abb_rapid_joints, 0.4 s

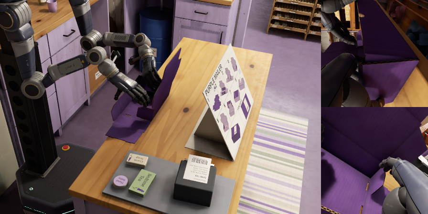R joints -5 11 -14 104 -16 -72 24, 514 -114 967, 17 -1 -99, 98 -8 17, 96, tips 13 -28 114, 21 122 114, 5 122 115, -13 123 111, -28 116 93. L joints 22 16 -28 85 56 -57 -112, 569 75 943, 73 -11 -67, 4 99 -12, 42, tips 13 -22 123, 19 -83 125, 3 -75 125, -12 -73 122, -27 -75 109. Torso joints 687. Base. Camera 983 -1215 1810, -24 77 -59, 94 33 4
T_ROB_R: MoveAbsJ [-5.4,10.7,-14.4,104.5,-16.2,-71.8,24.2], vmax, fine, tool0;
T_ROB_R: g_MoveTo 96.0;
T_ROB_R: Set_thumb [13.4,-27.6,113.7];
T_ROB_R: Set_index [21.0,121.8,113.6];
T_ROB_R: Set_middle [4.5,122.5,115.4];
T_ROB_R: Set_ring [-12.9,123.2,111.2];
T_ROB_R: Set_little [-28.1,116.2,93.1];
T_ROB_L: MoveAbsJ [22.0,16.1,-27.7,84.8,55.5,-56.5,-111.7], vmax, fine, tool0;
T_ROB_L: g_MoveTo 42.2;
T_ROB_L: Set_thumb [13.0,-21.8,123.4];
T_ROB_L: Set_index [19.3,-82.8,124.8];
T_ROB_L: Set_middle [3.2,-75.1,125.1];
T_ROB_L: Set_ring [-12.5,-73.3,121.6];
T_ROB_L: Set_little [-27.2,-75.0,109.2];
Set_torso [686.6];
Set_base [0.0,0.0,0.0];

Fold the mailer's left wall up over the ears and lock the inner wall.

T_ROB_R: MoveAbsJ [-4.9,9.3,-14.1,104.6,-16.7,-70.2,24.4], vmax, fine, tool0;
T_ROB_R: Set_thumb [15.5,-28.4,112.6];
T_ROB_R: Set_middle [3.9,122.1,115.5];
T_ROB_R: Set_ring [-12.8,123.2,111.1];
T_ROB_R: Set_little [-28.7,118.5,90.6];
T_ROB_L: g_MoveTo 38.6;
T_ROB_L: Set_thumb [13.0,-24.1,123.1];
T_ROB_L: Set_index [19.3,-79.8,124.8];
T_ROB_L: Set_middle [3.2,-75.2,125.0];
T_ROB_L: Set_ring [-12.4,-73.6,121.6];
T_ROB_L: Set_little [-27.3,-75.3,109.1];
